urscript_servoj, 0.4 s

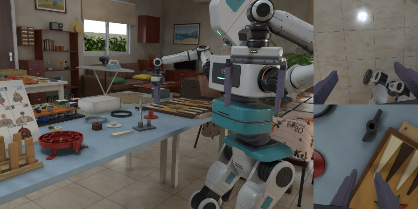R joints 56 121 -73 93 106 -77 13, 187 -667 77, -1 0 -100, -64 -77 1, 40. L joints 145 74 -115 101 -69 115 -117, 360 420 271, 0 0 -100, 56 -83 0, 128. Torso joints 290. Base. Camera 924 1043 427, -39 -90 -20, -92 39 3
servoj([0.9797, 2.1081, -1.2699, 1.6315, 1.8469, -1.3448, 0.2315]) # right
rq_move(175) # right
servoj([2.5361, 1.2872, -2.0003, 1.7694, -1.2077, 2.0113, -2.0351]) # left
rq_move(0) # left
set_torso([0.290])
set_base([0.000, 0.000, 0.0000])

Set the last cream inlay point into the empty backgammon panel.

servoj([0.9310, 1.9644, -1.0861, 1.7735, 1.7785, -1.4135, 0.3761]) # right
set_base([0.000, 0.000, 0.0001])
